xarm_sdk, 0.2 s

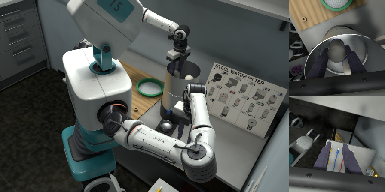R 332 -254 273, 0 0 -100, 54 -84 0, 32. L 508 143 274, -1 0 -100, 97 26 0, 47. Base. Camera -148 -803 1119, 34 67 -66, 91 -41 5
right.set_servo_cartesian([331.6, -253.6, 273.3, -180.0, 0.2, 32.9])
right.set_gripper_position(215)
left.set_servo_cartesian([507.9, 142.8, 274.2, -179.7, -0.2, 105.0])
left.set_gripper_position(312)
base.move(0.0, 0.0, 0.0)

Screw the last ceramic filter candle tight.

right.set_servo_cartesian([331.9, -253.6, 273.1, -180.0, 0.3, 32.9])
left.set_servo_cartesian([508.0, 142.9, 272.2, -179.7, 0.0, 80.4])
left.set_gripper_position(245)
base.move(0.1, 0.0, 0.0)
